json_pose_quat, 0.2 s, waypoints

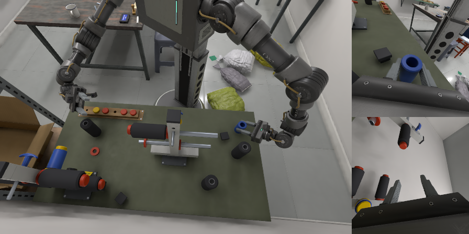R 622 -9 293, 4 92 39, -73 -24 64, 52. L 141 543 52, 9 -90 -42, -100 -10 0, 46. Base. Camera 651 505 884, -35 -29 -89, -64 77 0
{"right": {"position": [0.622, -0.009, 0.293], "rotation": [0.341, -0.205, 0.514, 0.760], "gripper": 0.052}, "left": {"position": [0.141, 0.543, 0.052], "rotation": [0.362, 0.623, -0.566, 0.401], "gripper": 0.046}, "base": [0.000, 0.000, 0.000]}

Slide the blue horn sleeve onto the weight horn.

{"right": {"rotation": [0.338, -0.209, 0.518, 0.758]}, "left": {"position": [0.141, 0.542, 0.053], "rotation": [0.361, 0.623, -0.566, 0.402], "gripper": 0.036}}
